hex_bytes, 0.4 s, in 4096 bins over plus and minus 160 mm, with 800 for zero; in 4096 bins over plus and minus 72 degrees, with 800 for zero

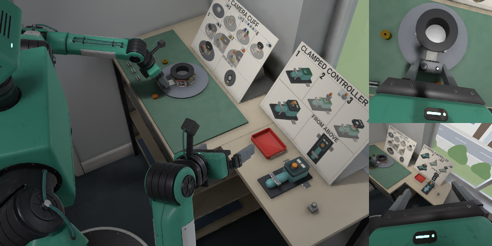R 60 709 525, 54 48 69, 83 -42 -36, 110. L -138 1112 1190, 39 90 19, 45 -1 -89, 57. Base. Camera 2023, -3 76 65, 100 4 0

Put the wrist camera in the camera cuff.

8008008008008008000007D480785880080080097C800800800
